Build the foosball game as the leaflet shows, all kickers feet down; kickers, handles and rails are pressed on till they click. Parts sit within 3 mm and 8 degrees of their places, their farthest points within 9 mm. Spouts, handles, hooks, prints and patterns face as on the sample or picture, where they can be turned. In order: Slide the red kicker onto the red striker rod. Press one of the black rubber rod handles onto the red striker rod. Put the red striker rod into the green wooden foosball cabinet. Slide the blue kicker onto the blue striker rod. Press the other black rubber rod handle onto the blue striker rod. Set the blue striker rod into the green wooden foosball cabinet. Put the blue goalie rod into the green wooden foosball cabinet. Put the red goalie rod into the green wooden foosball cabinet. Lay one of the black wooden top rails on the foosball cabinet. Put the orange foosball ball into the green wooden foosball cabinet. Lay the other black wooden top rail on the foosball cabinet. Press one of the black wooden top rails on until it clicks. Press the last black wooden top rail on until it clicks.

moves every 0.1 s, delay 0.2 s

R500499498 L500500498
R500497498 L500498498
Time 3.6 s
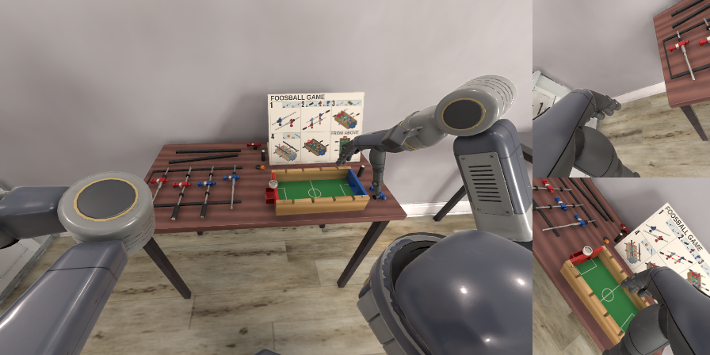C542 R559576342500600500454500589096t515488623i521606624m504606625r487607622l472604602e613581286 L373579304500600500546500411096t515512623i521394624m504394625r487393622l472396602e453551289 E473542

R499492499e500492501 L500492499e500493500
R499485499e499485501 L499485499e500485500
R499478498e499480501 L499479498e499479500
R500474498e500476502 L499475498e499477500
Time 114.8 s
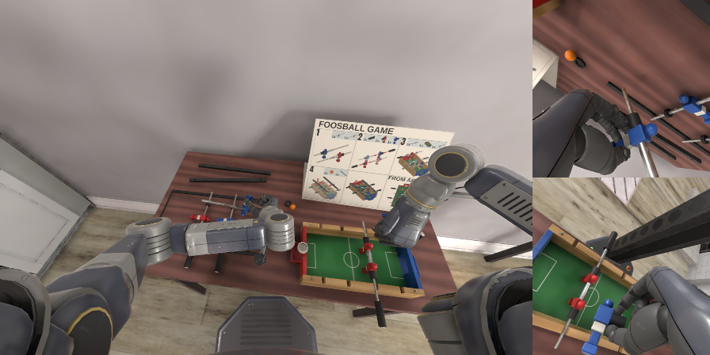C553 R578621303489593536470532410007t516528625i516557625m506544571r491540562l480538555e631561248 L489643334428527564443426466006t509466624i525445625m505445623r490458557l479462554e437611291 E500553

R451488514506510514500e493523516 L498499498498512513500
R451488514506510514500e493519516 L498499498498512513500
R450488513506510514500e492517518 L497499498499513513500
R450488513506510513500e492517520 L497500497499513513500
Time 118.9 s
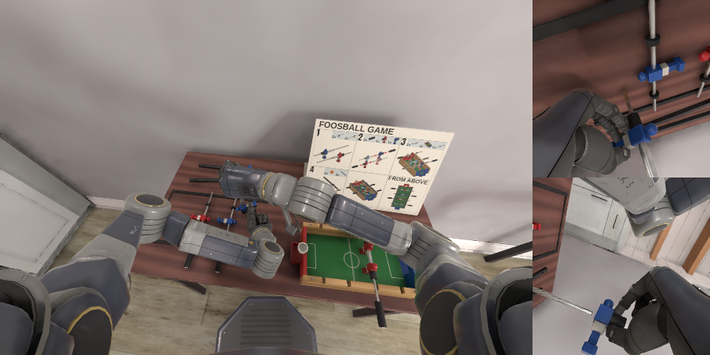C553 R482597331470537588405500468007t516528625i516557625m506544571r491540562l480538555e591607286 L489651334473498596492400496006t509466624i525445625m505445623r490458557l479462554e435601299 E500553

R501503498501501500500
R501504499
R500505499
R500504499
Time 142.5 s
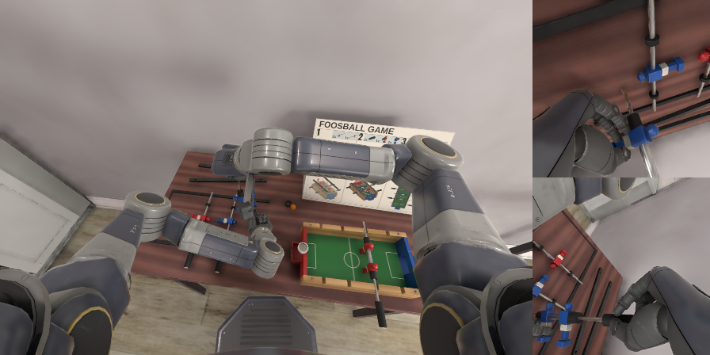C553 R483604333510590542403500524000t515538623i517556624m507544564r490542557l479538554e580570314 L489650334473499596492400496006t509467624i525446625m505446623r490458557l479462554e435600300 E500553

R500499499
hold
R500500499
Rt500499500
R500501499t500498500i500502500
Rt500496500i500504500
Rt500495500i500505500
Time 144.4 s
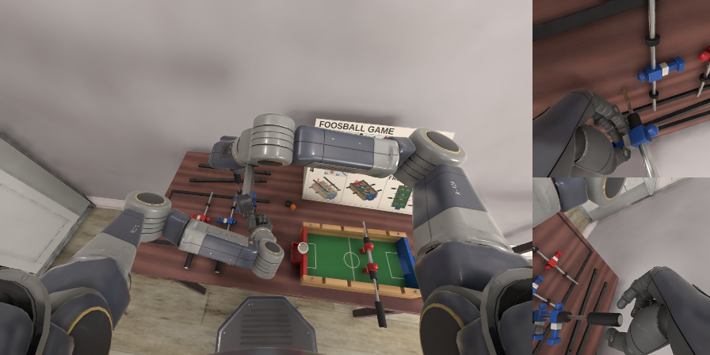C553 R483596333510590542403500524016t515525624i515569626m506543574r490540566l479539559e579566315 L489650334473498596492400496006t509467624i525445625m505446623r490458557l479462554e435600300 E500553

R532489499e532496488
R538494499
R537496498
R522498498
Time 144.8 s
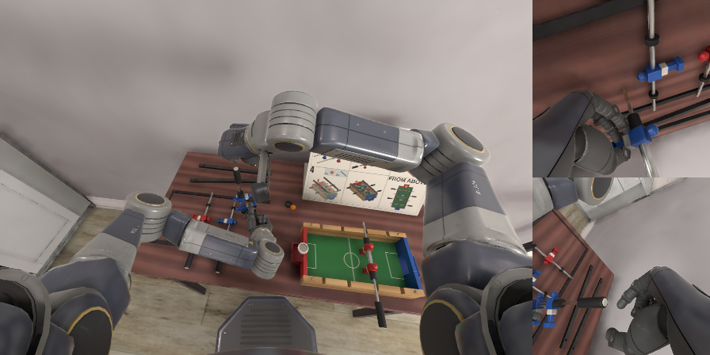C553 R492589333510590542403500524016t515525624i515569626m506544574r490540566l479539559e587563312 L490651334473498596492400496006t509467624i525445625m505446623r490458557l479462554e436600300 E500553

R506499499
hold
hold
hold
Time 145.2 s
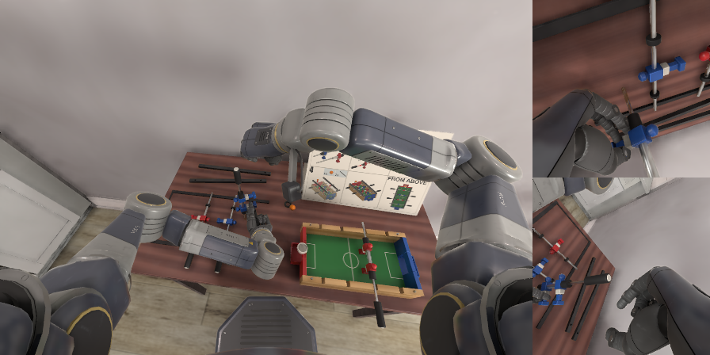C553 R502588333510590542403499524016t515525624i515569626m506544574r490540566l479539559e595566307 L489651334473498596492400496006t509467624i525445625m505446623r490458557l479462554e435600300 E500553

hold
Rt500498501i500502500m500500501
Rt500491502i500511502m500501510
Rt500478502i501523501m499509531
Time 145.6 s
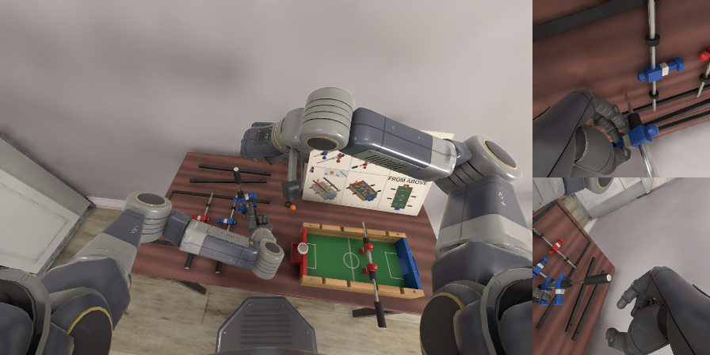C553 R502588333510590542403500524016t515525624i515569626m506544574r490540566l479539559e595565307 L489651334473498596492400496006t509467624i525445625m505446623r490458557l479462554e435600300 E500553

Rt500470499i505529499m498537547
Rt500472497i507522498m499558539
Ri506514498m501552520
Ri504507498m502528502
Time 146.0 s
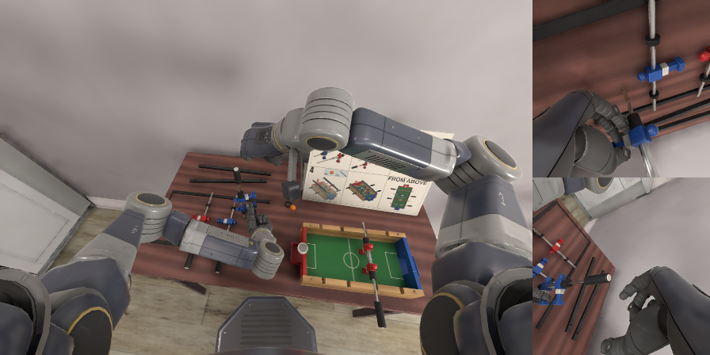C553 R502588333510590542403500524051t515505626i517591627m505552606r490540566l479539559e595565307 L489651334473498596492400496006t509467624i525445625m505446623r490458557l479462554e435600300 E500553

Rm502511499
hold
hold
Rm500501500
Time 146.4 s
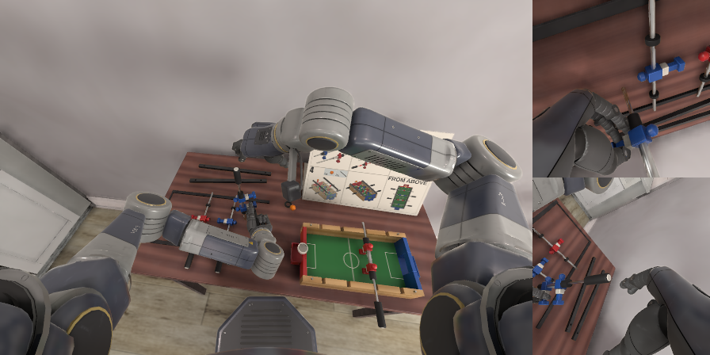C553 R502588333510590542403500524096t515488623i523603625m506603625r490540566l479539559e595565307 L489651334473498596492400496006t509467624i525445625m505446623r490458557l479462554e435600300 E500553

Rt500505501i501500500m500498500
R502496499t500514501i501492500m500489500 L500498499
R505492499t500515501i500490500m500487500 L500496499
R509484499t500513500i500491499m500488500 L500493498
R513477498t500512500i500491499m500488500 L501490498499501500500
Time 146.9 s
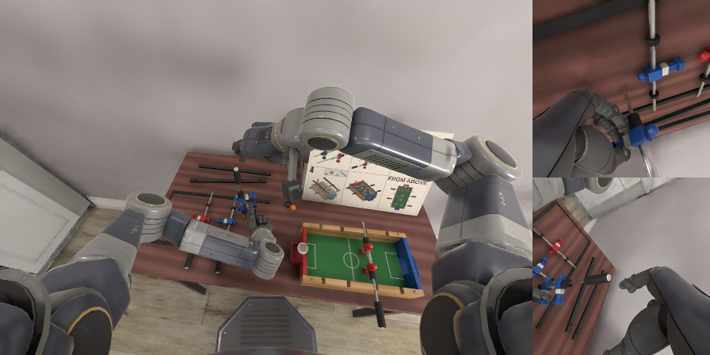C553 R502588333510590542403500524093t515494624i524600626m507603625r490540566l479539559e596565307 L489651334473498596492400496006t509467624i525445625m505446623r490458557l479462554e435600300 E500553

R517470498t500513500i500489500m500488500 L506486495497501499500
R521465499t500514500i500488500m500488500e512483493 L511483492494501499500
R520466499t500512500i500488500m500488500e512483493 L518481488490502499500
R518470499t500509500i500488500m500488500e509486494 L525480485486503499500
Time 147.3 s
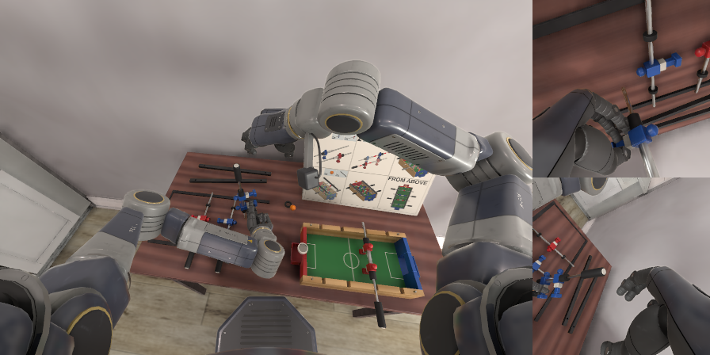C553 R508578333510590542403499524060t515511624i524586625m507586625r490540566l479539559e599561305 L491647333474500597491400498006t509467624i525445625m505446623r490458557l479462554e435599301 E500553

R513477499t501499500i500499500m500499500 L529481482484503499500
R508485499t501504499i500497499m500498499r500500499l500500499 L530483481483504499500
R504492499t500503500i500496500m500496500r499500500l499500500 L531485481482504498500
Rt500502500i500497500m500497500l499500500 L531486481483503498500
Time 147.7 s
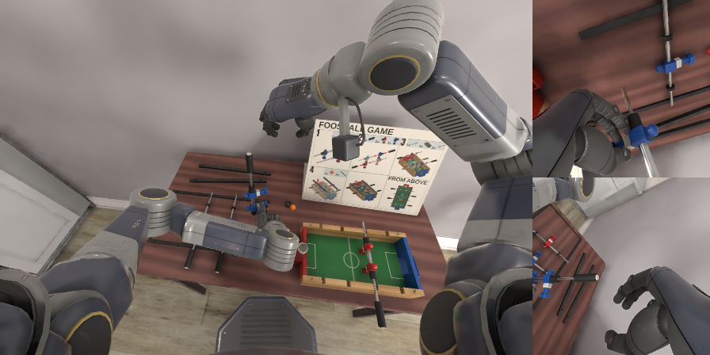C553 R515565333510590542403499524036t515522624i524573625m507573625r490540566l479539559e603555303 L501639327478520595490402518006t509467624i525445625m505446623r490458557l479462554e441599302 E500553

R499499499t500505499i500497500m500496500r500500499l500500499 L531488481483504498500
Rt500499500i500501500m500501500r500500501l501500500 L531490481482504498500
Rt500503500i500498500m500498500r501500500 L531491482482504498500
Rt500498500i500501500m500501500r500500501 L530492482483504498500
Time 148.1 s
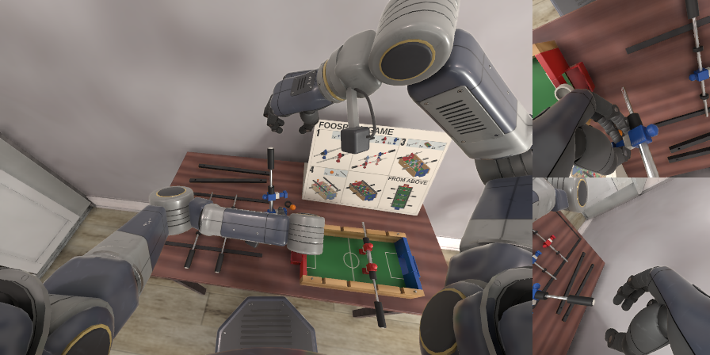C553 R517563333510590542403500524031t515524624i524571625m507571625r490540566l478539559e604554302 L515635318484546587489411545006t509467624i525446625m505446623r490458557l479462554e452599303 E500553

Rt500503500i500498500m500498500r500500499 L530495482483504498500
Rt500499500i500501500m499500500r499500500 L531497482482504498500
Rt500504500i500498500m500498500 L531498482482504498500
Rt500508498i500496499m500496499r500501498l500500498 L530500482483503498500
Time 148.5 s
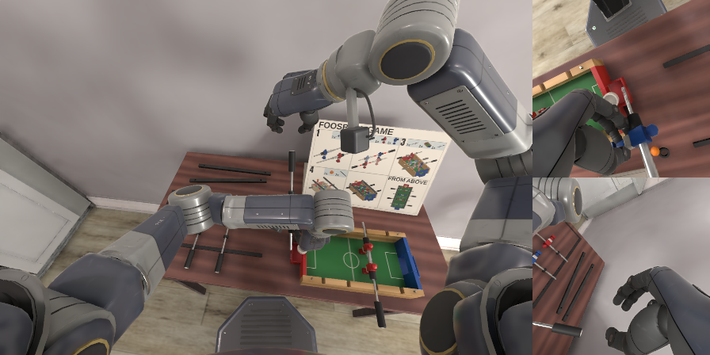C553 R517563333510590542403500524030t515525624i524570625m507570625r490540566l479539559e603554303 L530632310491569572490427568006t509467624i525446625m505446623r490458557l479462554e464597303 E500553

Rt501509498i499495499r500500497l501500497 L530502483483503498500
Rt500496501i500500501m500501501r500500501l500500501 L531503483483504498500
Ri500502501m500502501r500500502l500500502 L531505483482504498500
Rr500500502l500500502 L530507482482504498500
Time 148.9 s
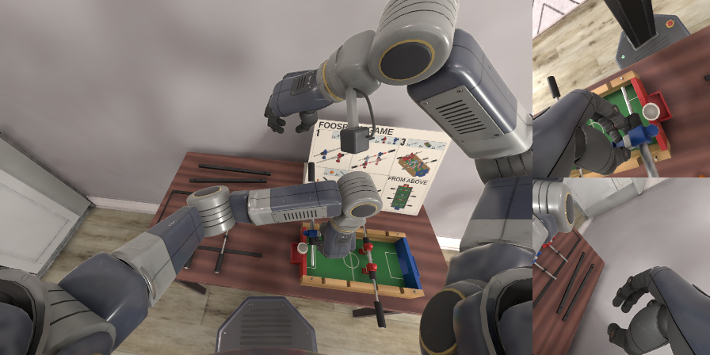C553 R517563333510590542403500524019t516532623i523567624m506567624r490540564l479539558e603554303 L544633302496586551492449586006t509467624i525446625m505446623r490458557l479462554e475595301 E500553

Rr500500501 L530509483483504497500
L529510483483504497500
L525513485485503498500
L521516488488502499500
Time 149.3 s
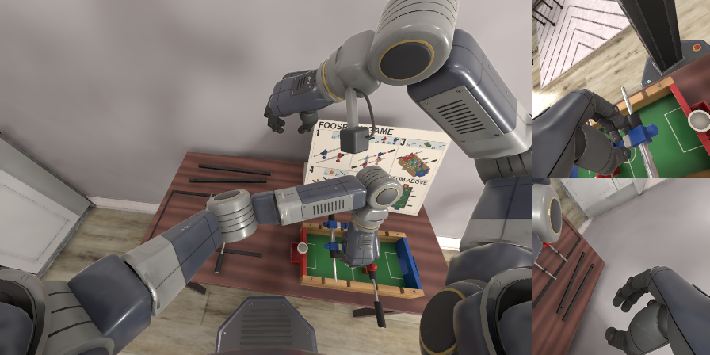C553 R517563333510590542403500524028t515525625i523568625m506568625r490540566l479539559e603554303 L559637293501597525497475597006t509467624i525446625m505446623r490458557l479462554e487593297 E500553

L514517492492502499500
L508516495496501499500
L502513497498500499500
L500509499
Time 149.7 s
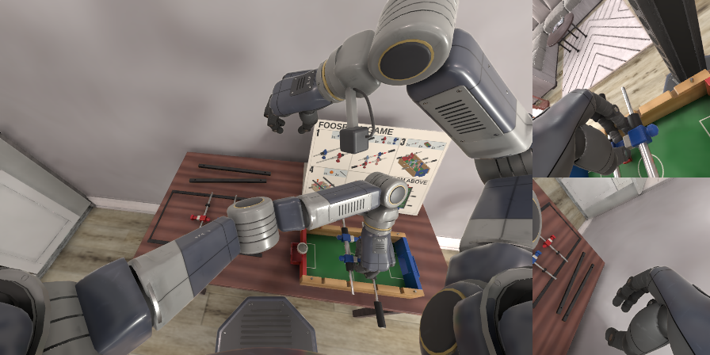C553 R516563333510590542403500524028t515525625i523568625m506568625r490540566l479539559e603554303 L568644288504600506501494600006t509467624i525446625m505446623r490458557l479462554e498589291 E500553

L499505499
hold
L498500499501500500500
hold
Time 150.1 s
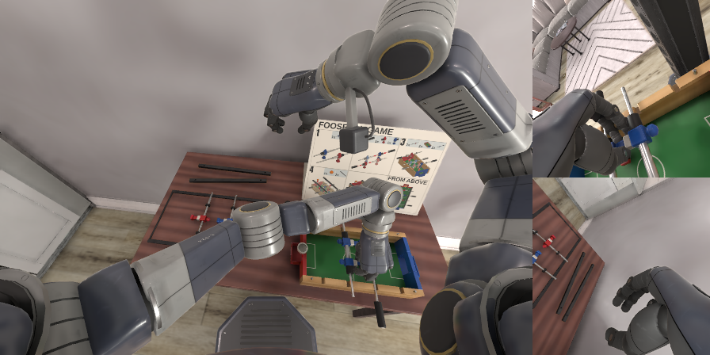C553 R516563333510590542403500524028t515525625i523568625m506568625r490540566l479539559e603554303 L570649287505600503501497600006t509467624i525446625m505446623r490458557l479462554e500589288 E500553

hold
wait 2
R498499499 L498498499
hold
hold
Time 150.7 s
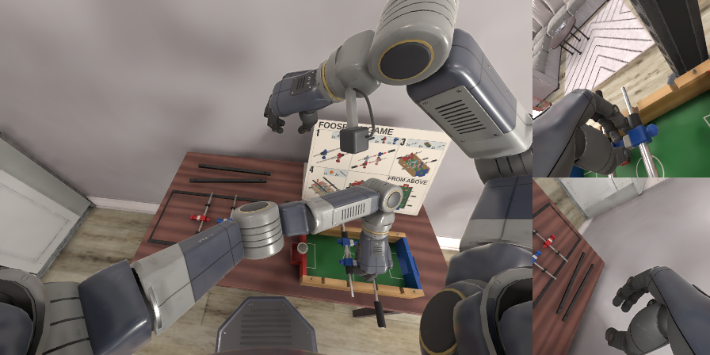C553 R516563333510590542403500524028t515525625i523568625m506568625r490540566l479539559e603554303 L569649287505600504501496600006t509467624i525446625m505446623r490458557l479462554e500589289 E500553

L499502499501500501500
L499504499
L499506498501500501500
L499509499
